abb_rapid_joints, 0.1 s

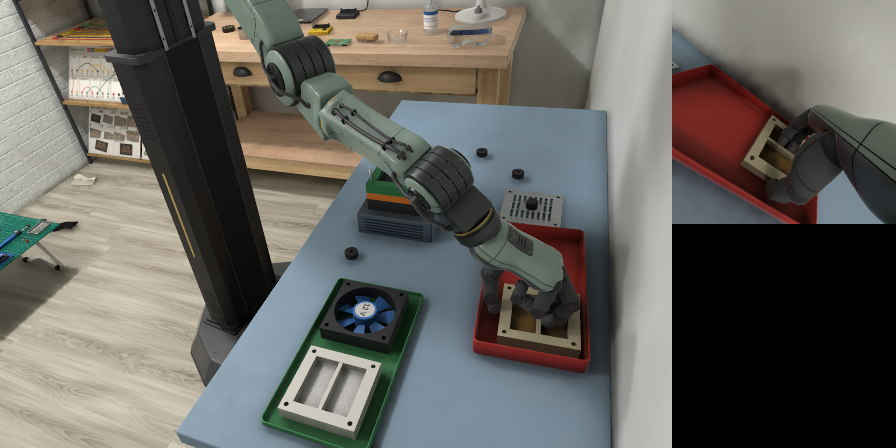R joints 26 46 39 25 -56 -45, 792 -246 31, 1 -1 -100, 98 18 1, 58, tips 19 17 149, 31 93 150, 8 93 150, -13 52 67. Torso joints 684. Camera 876 -818 623, -46 66 -60, 86 50 -12
MoveAbsJ [25.6,46.3,38.9,24.8,-55.6,-44.9], vmax, fine, tool0;
g_MoveTo 57.6;
Set_thumb [19.2,16.7,148.8];
Set_index [31.1,93.4,149.9];
Set_middle [8.5,93.5,150.1];
Set_ring [-13.5,51.8,67.1];
Set_torso [684.2];

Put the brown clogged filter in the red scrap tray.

MoveAbsJ [25.5,45.9,40.7,24.4,-56.8,-44.1], vmax, fine, tool0;
g_MoveTo 62.2;
Set_thumb [19.2,13.7,148.8];
Set_index [31.2,96.4,149.9];
Set_middle [8.5,96.5,150.2];
Set_ring [-13.5,51.0,67.5];
